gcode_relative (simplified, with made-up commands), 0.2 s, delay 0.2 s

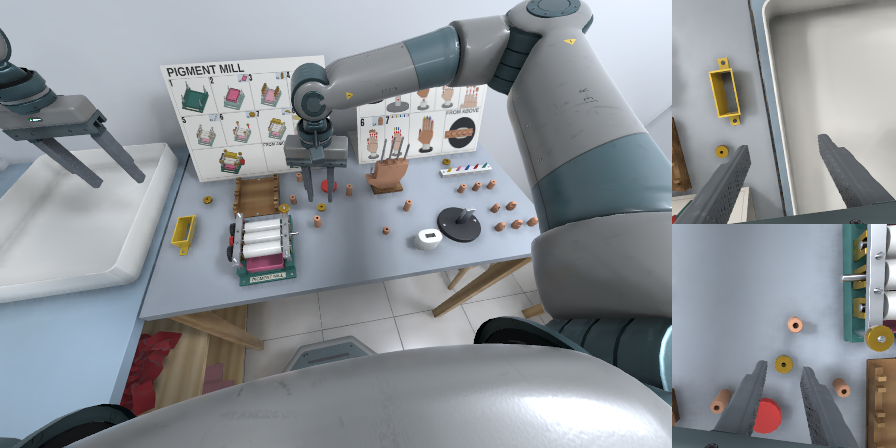R 527 -48 57, 0 0 -100, 23 97 0, 40. L 582 399 148, 1 0 -100, 2 100 0, 80. Camera 126 -12 500, 56 -11 -82, -19 -98 0

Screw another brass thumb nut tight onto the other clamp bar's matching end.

T1 G91 G1 X-0.1 Y0.0 Z-8.6 A0.2 B0.0 C2.0 S39.9
